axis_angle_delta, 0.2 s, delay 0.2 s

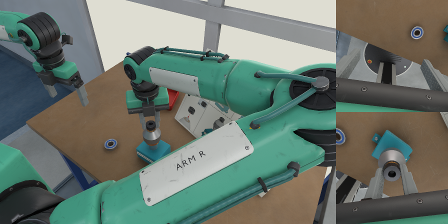R 448 -218 984, 1 0 -100, 50 -86 1, 29. L 414 39 1043, 0 0 -100, 0 -100 0, 110. Base. Camera 47 -446 1480, 66 28 -70, 37 -93 -2

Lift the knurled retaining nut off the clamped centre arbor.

right position: 0.1 0.0 0.2; rotation: -0.01 0.01 1.00 52.3; gripper: 0.0
left position: 0.0 0.0 0.0
base: 0.0 0.0 0.0
